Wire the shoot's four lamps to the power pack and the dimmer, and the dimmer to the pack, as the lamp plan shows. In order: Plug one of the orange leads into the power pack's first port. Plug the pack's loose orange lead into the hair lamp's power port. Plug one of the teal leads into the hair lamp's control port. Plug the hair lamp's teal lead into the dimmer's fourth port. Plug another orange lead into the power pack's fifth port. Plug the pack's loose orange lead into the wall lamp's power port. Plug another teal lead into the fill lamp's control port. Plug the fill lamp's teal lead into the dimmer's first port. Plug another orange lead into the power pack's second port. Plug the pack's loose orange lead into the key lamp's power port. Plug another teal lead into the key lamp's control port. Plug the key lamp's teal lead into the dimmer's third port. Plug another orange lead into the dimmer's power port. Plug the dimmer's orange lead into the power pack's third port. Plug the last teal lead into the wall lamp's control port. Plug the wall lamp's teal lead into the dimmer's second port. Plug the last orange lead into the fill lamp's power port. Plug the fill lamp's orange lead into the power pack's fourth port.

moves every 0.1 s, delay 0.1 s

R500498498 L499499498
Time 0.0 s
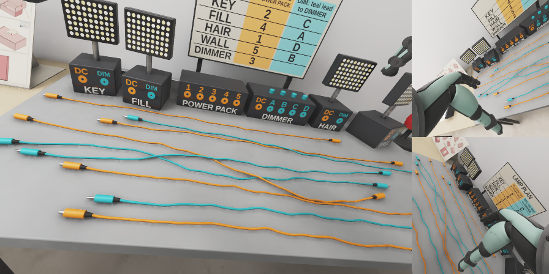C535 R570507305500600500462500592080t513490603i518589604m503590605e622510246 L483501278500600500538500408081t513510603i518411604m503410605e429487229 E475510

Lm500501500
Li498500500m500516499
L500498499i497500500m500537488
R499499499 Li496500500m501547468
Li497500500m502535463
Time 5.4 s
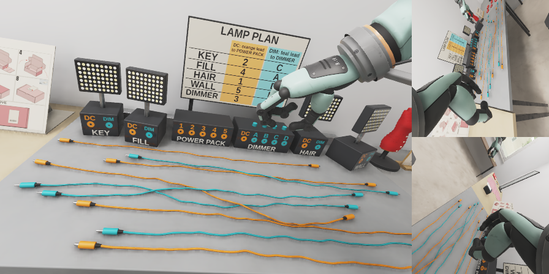C529 R533531317500596527400499502010t514523590i515556592m505536562e610533288 L409531262480596518434500425011t514477590i515445592m505463563e378534187 E475510

R500491501e501482496 L499491501e503480493
R499499501499500500500e500493499 L499499502499500499500e501491497
R499501502
hold
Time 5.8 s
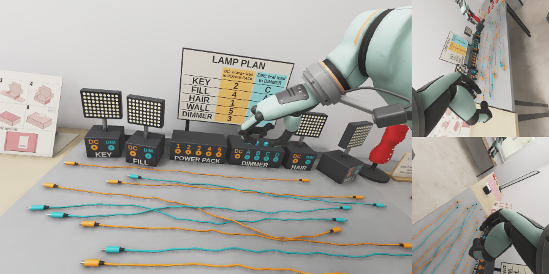C526 R529539324501597526400500501010t514523590i515556592m505536562e608537294 L405539269481597517435500424011t514477590i515445592m505463563e376538190 E475510

hold
R501496497501500500500
E504504
R501498498 E523522
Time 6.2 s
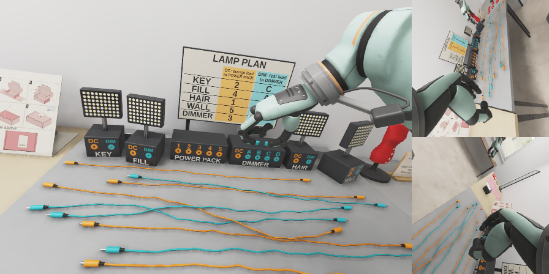C526 R529539324501597526400500501010t514523590i515556592m505536562e608537293 L406539269481597517435500424011t514477590i515445592m505463563e377538189 E475510

E552549
E578573
E588582
E575570
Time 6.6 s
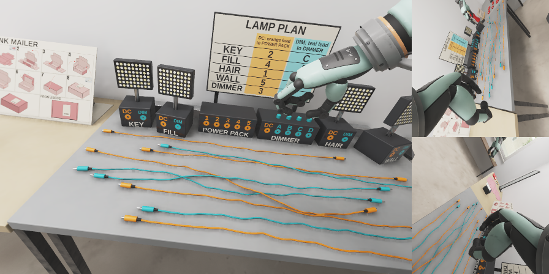C537 R545534319505597525402500518010t514523590i515556592m505536562e618532275 L414534285484597520423500436011t514477590i515445592m505463563e372533212 E485520

hold
hold
hold
hold
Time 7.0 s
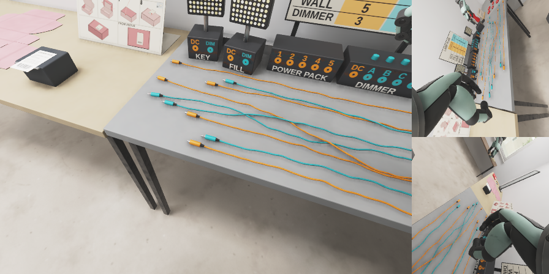C551 R567529308511597524409500542010t514523590i515556592m505536562e626527248 L431529307489597523410500457011t514477590i515445592m505463563e373528246 E499534

hold
hold
hold
B501499499
B508497493
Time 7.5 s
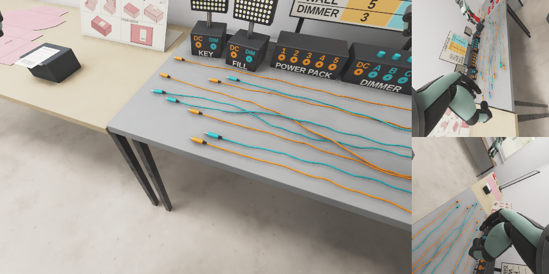C552 R567529307511597524409500542010t514523590i515556592m505536562e627527247 L432529307489597523409500457011t514477590i515445592m505463563e373528247 E500534

B519493484
B531488474
B541483466
B548479459
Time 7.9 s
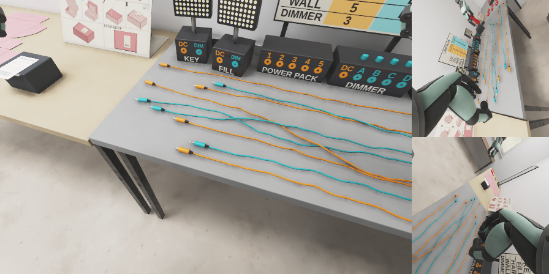C551 R568529308512596524409501542010t514523590i515556592m505536562e626528249 L432529308490597523409501458011t514477590i515445592m505463563e373528245 E500534

B553477454
B556476452
B556476452
B554477454
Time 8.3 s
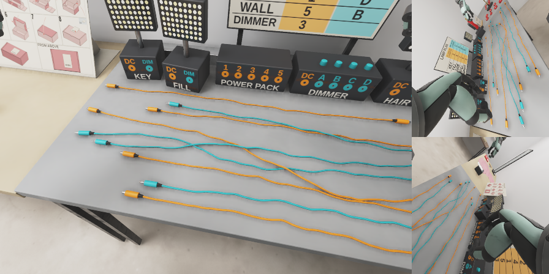C552 R567529308511597523409500542010t514523590i515556592m505536562e624527246 L432529307489597523409500457011t514477590i515445592m505463563e371528241 E500534

B549479459
B541483466
L500497496501500500500 B531487474
R498496494 B520492483
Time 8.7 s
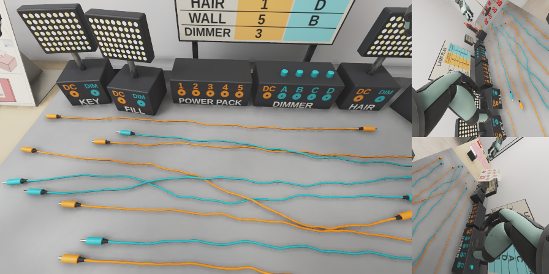C552 R567529307511597523409500542010t514523590i515556592m505536562e625526245 L432529307489597523409500457011t514477590i515445592m505463563e371527242 E500534

B508497493
hold
hold
hold
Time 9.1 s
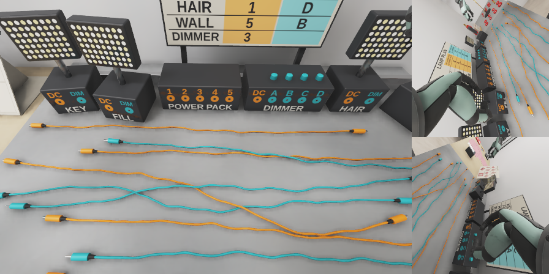C552 R567528307511596524409500542010t514523590i515556592m505536562e627527247 L432528307489597524410500457011t514477590i515445592m505463563e373527246 E500534

hold
hold
hold
L499498497
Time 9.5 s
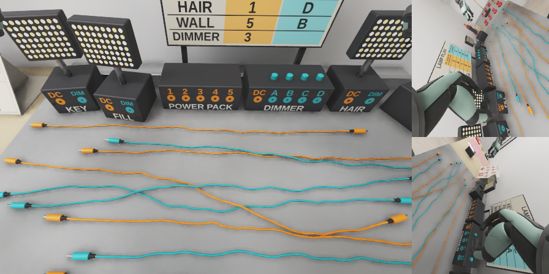C552 R567529307511597523409500542010t514523590i515556592m505536562e626527247 L432529307489597523409500457011t514477590i515445592m505463563e373528247 E500534

hold
hold
R495503505501500500500 L496504502500497499500
R488507511502499499500 L491509505499494499500
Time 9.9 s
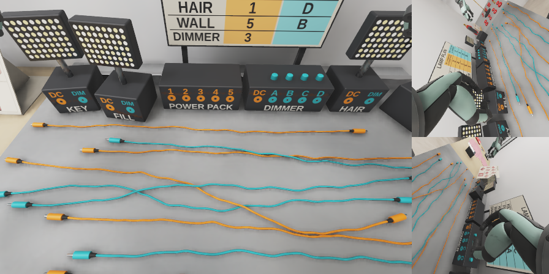C552 R567529308511596524409500542010t514523590i515556592m505536562e627527247 L432529308489597524410500457011t514477590i515445592m505463563e373528247 E500534

R480511517503498499500 L486514508499491498500
R474515523503498499500 L483518511499488497500
R469518528504499499500 L478523513498485497500
R466521532506498498500t501502500i500498500 L474528515498482497500
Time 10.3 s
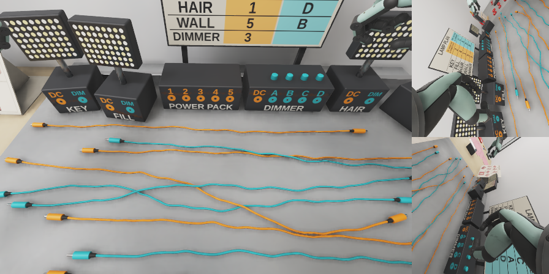C552 R558535317512595527408500540010t514523590i515556592m505536562e623531257 L425537312489597520418502443011t514477590i515445592m505463563e371528241 E500534

R464522533506498498500t500503499i500497499m500500499 L472530517498480496500
R464522533506498499500t500501500i500499500m501500500 L472530517498480496500
R464522533506498499500t500503499i500496499m500500499 L472530517498480496500
R464522533506498498500t500500501i500500501m500500501 L472530517498480496500
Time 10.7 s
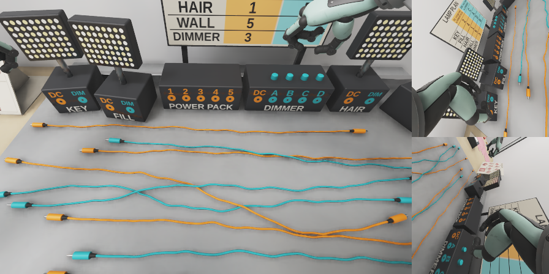C552 R542546332514593535407500537008t514525590i515554591m506536562e612539273 L413551320491599512438504421011t514477590i515445592m505463563e370526234 E500534

R464522534506497498500 L472531517498480496500
R465522534507497499500i500502500 L472531517498480497500
R465522533507498499500t500499500 L472530517498480497500
R465522533506498498500 L473530517498480496500
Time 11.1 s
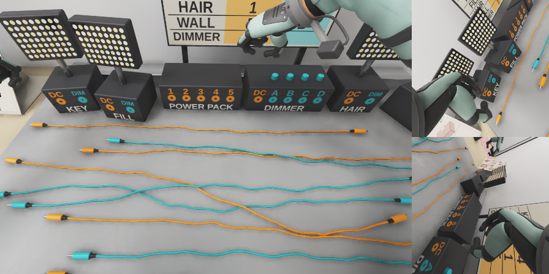C552 R526556348515589542406500533007t514525591i515554592m505536563e597547285 L400565328494600506465503406011t514477590i515445592m505463563e369529234 E500534

R465522533506498498500 L473531517498480496500
R465522533507498499500 L474531516498481497500
R466522532507498499500 L479531513498484497500
R469520529506498499500 L485530509499488498500
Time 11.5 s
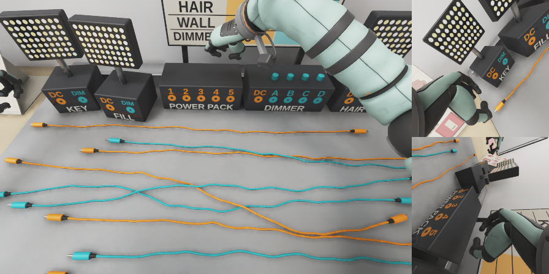C552 R510566363516585550405500530008t514524590i515554591m505536563e580553292 L389580335499600500493500400011t514477590i515445592m505463563e369537239 E500534

R477514523505498499500 L492524505500493500500
R485509515504499499500 L498517501
R493504507 L502508499
R499500501
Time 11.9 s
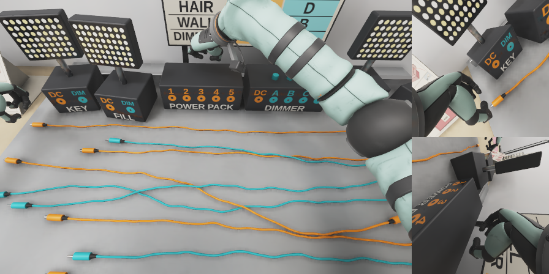C552 R501573373517583554404501528008t514524590i515555591m505536563e567555294 L385590337500600500502500400011t514477590i515445592m505463563e369543241 E500534

hold
hold
L500498499
hold
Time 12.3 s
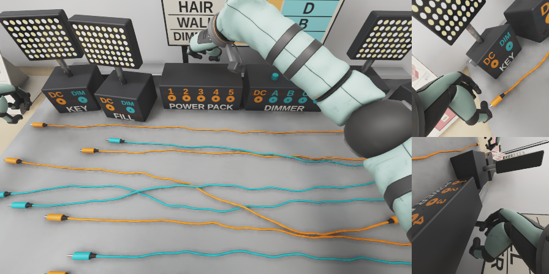C552 R501573373516582555404500528008t514524590i515554591m505536563e566555294 L385590337500600500502500400011t514477590i515445592m505463563e369543242 E500534

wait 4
R502498499 L502497498
hold
hold
R501498498 L501498499
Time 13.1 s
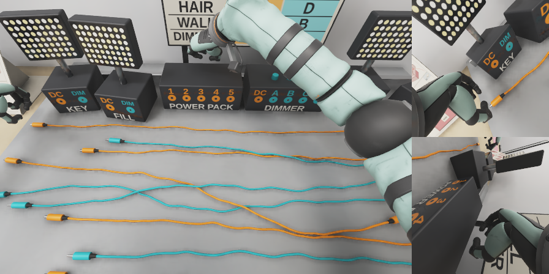C552 R501573373516582555404500528008t514524590i515555591m505536563e566555294 L386590337500600500502500400011t514477590i515445592m505463563e369543241 E500534

hold
L502499499
L508506499500502500500
L513514499500504500500
L511520499500504500500
L506521499
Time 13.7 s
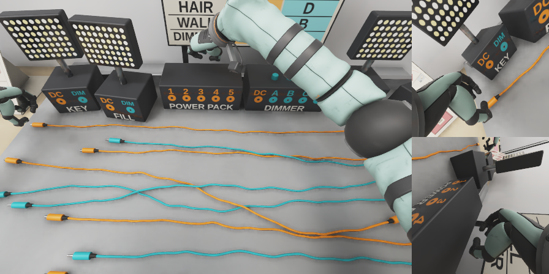C552 R501573373516582555404500528008t514524590i515555591m505536563e566555294 L389594337500600500499500400011t514477590i515445592m505463563e369545242 E500534

L503517499
L502511499
L501504499
hold
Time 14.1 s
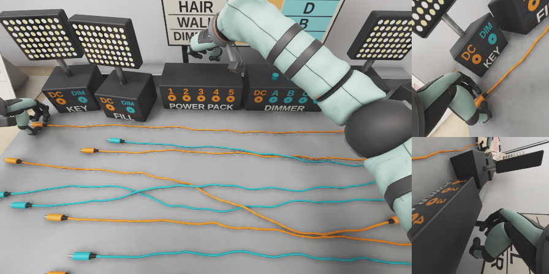C552 R501573373516582555404500528008t514524590i515555591m505536563e566555294 L390602337500600499497499400011t514477590i515445592m505463563e370549243 E500534

hold
Li499499500
hold
L501499498501501500500i499499501
Lt500498500i500502501
Lt500495501i500504501
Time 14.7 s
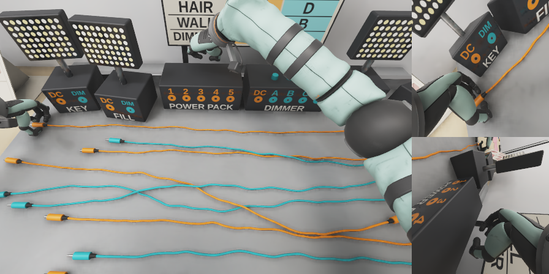C552 R501573373516582555404500528008t514524590i515554591m505536563e566555294 L390602337500600500496500400011t514477590i514445591m505463563e369549243 E500534

L500499499t500496500
Lt500497500i500505500
Lt500498500i500505500
hold
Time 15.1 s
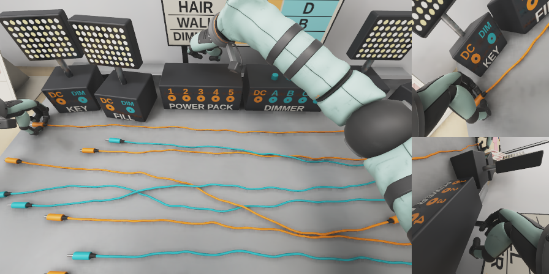C552 R501573373516582555404500528008t514524590i515555591m505536563e566555295 L390602338500600501496501400004t514473590i515449591m505463563e369549243 E500534

Lt500499499i500503499m500500499
L501499499t501490494i502510494m500500498
Lt503483489i504516488m500500497
Lt503481489i504517488m500500497
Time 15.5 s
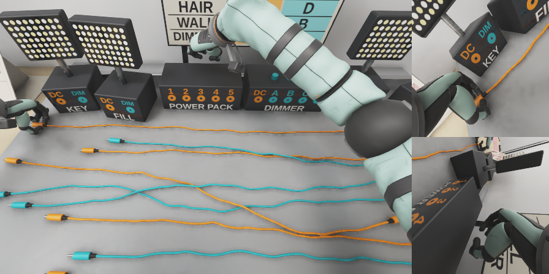C552 R501573373516582555404500528008t514524590i515555591m505536563e566555295 L390602337500600500496500400002t514472590i515452591m505463562e369549243 E500534

Lt503481489i504518488m500500497
Lm500500497
hold
Lm500500497
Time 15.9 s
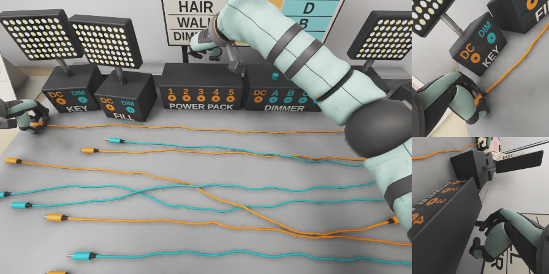C552 R501573373516582555404500528008t514524590i515555591m505536563e566555294 L390602337500600500496500400000t515470589i516453590m505463558e369549243 E500534

hold
L501497499
R501499499 L501491499m500500498
R501500499 L501483498
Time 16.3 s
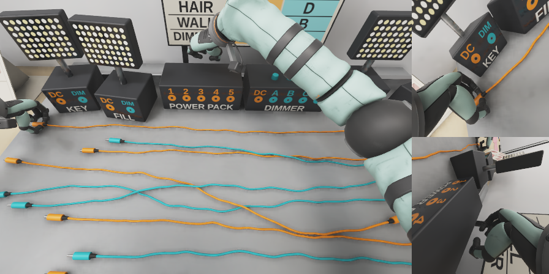C552 R501573373516582555404500528008t514524590i515555591m505536563e566555294 L390602337500600500496500400000t515470589i516452590m506463555e369549243 E500534

R501501498 L503472496499501501500
R501501498 L507463492499503501500m500499499
R501501499 L516464478498507502500
R501501499 L527472465497512504500
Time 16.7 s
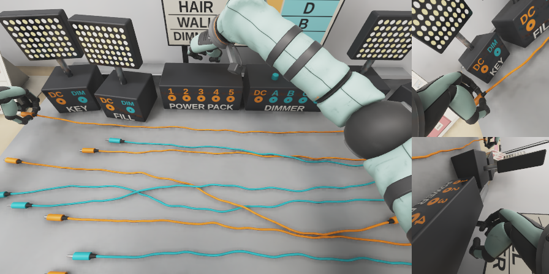C552 R501574373516582555404500528008t514524590i515554591m505536563e566556294 L392589335499600499493499400000t515470589i516452590m506463553e369544241 E500534

R501501498 L534484457496516505500
R501501498 L538493455494518505500
R501502499 L544497460493520506500
R501503499 L549497467493523506500
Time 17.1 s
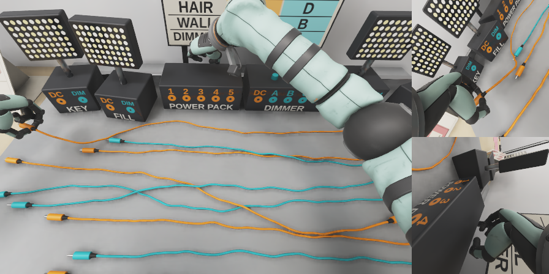C552 R501575373516582555404500528008t514524590i515554591m505536563e566557295 L407584317489599495469491405000t515470589i516452590m506462553e369530233 E500534

R500504499 L554497477492525507500
R500503499 L558497486492527508500e508541550
R501503499 L561496494492528508500
R502503499 L562495500492528508500
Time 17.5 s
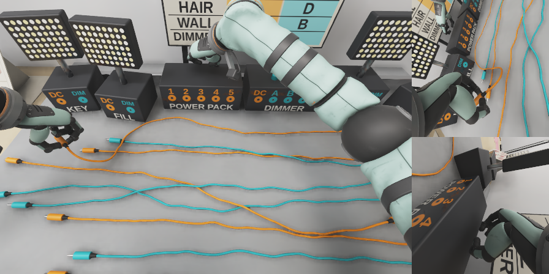C552 R501577374517582555404500529008t514524590i515554591m505536563e566558294 L430583308475596491438477425000t515470589i516452591m506462553e370539244 E500534

R502502499 L561496506492527508500
R501501498 L558496513493526508500
R501501498 L554496522494524508500
R501501498 L549496530494522507500
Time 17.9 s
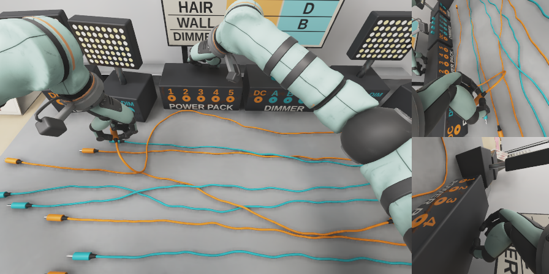C552 R500579373516582555404500529008t514524590i515555591m505536563e566559294 L456582313459591493418460459000t515470589i516452591m506462553e387548272 E500534

L543497537495520505500
R500500498 L538498542496517504500
R500500498 L530501539498514504500e555506522
R501500498 L522505533499511503500e546509514
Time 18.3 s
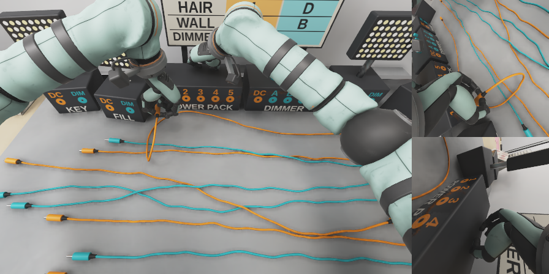C552 R500580373516582555404500529008t514524590i515554591m505536563e566559294 L474581330450586498414450488000t515470589i516452591m506462553e414547290 E500534

R500501498 L511512524499507502500
R500502499 L501519517500504501500
R500502499 L494521513
R500503499i500499501 L492518509i504519486
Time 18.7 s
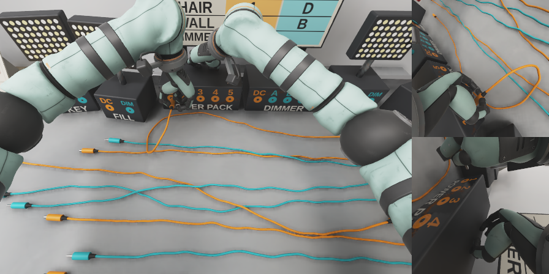C552 R500580373516582555404500529008t514525590i515555591m505536563e565560294 L478587340447584502415447498000t515470589i516452591m506462553e428551294 E500534

R500504499t501500501 L494511508
R500505499 L496505508
L499502505
hold
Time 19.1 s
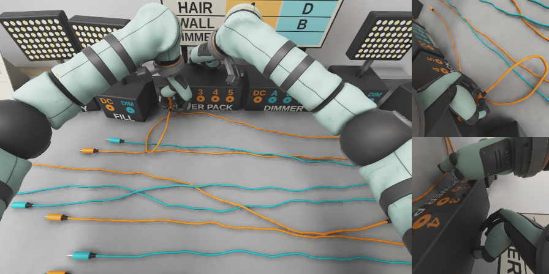C552 R500580374516582555404500529008t514524590i515555591m505536563e565560294 L476592344447585502415447498000t515470589i516453591m506462553e429555294 E500534

L499499500
Rt502500501i500499501
hold
hold
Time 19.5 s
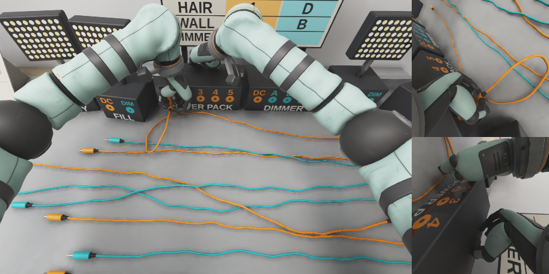C552 R500580374516582555404499529008t514524590i515555591m505536563e565560294 L476592345447585502415447497000t515470589i516453591m506462553e430555294 E500534

L499498500
hold
L499499500
hold
Rt503500501
hold
L500498501500501500500
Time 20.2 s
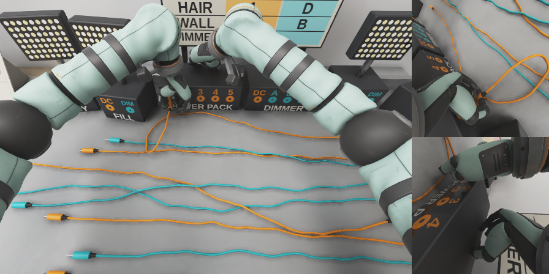C552 R500580374516582555404499529008t514524590i515554591m505536563e565560294 L476592345447585502415447497000t515470589i516453591m506462553e430555294 E500534

L500499503
L500499504499501500500
Ri500499501 L500498505499502500500
Ri500499502 L499498505
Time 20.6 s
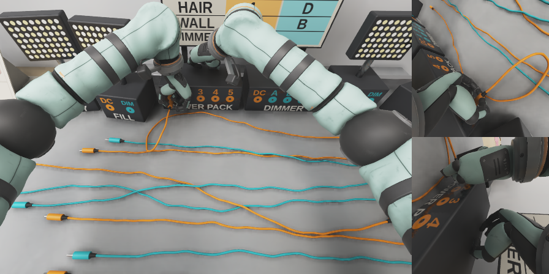C552 R500580374516582555404500529008t514524590i515554591m505536563e565560294 L475592346447585502415447499000t515470589i516453591m506462553e431555295 E500534

L499499506
L499499506
Rt503501501 L499499507
L499499508
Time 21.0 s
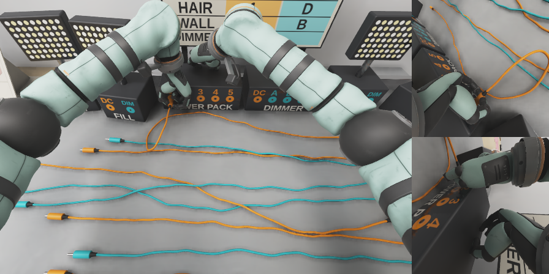C552 R500580374516582555404499529008t514524591i514554592m505536563e565560295 L475592349447585503415447500000t516470589i516453591m506462553e433554295 E500534

Ri500499500 L498499509
Rt503500500 L498500507
hold
hold
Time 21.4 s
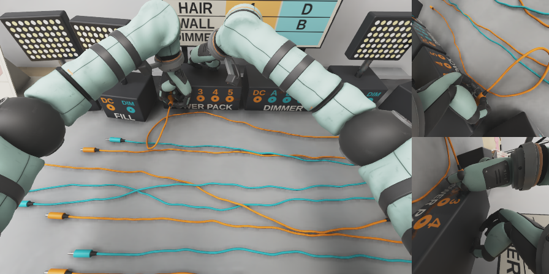C551 R500580374516582555404500529007t515525591i514554592m505536563e565560295 L475592351447585504415447501000t517470589i516453591m506462553e435554296 E500534

R501500499t503497501i500501500 L499499502499499500500t500485492i502514491
R501495498i500502500 L499498498500499500500t500495498i501506498
R501495499501500500500t502497500i500502499 L499498498t500501500i499500500
Rt500498500 Lt500501500i500499500
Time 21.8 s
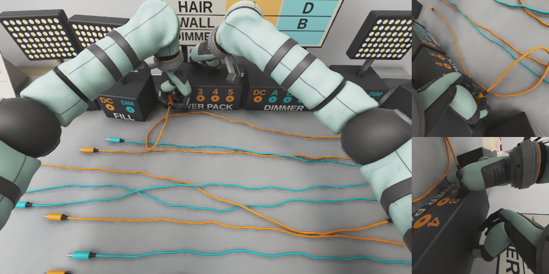C552 R501579373516582555404500529010t517523591i514556592m505536563e566559294 L475592349448585505415448501002t517471589i516452591m506462553e433554295 E500534

R500497497t498499499 Lt500501499i500499499
Rt497500500 Lt500502499i500498499
Lt500503500i500497499
Rt499500500
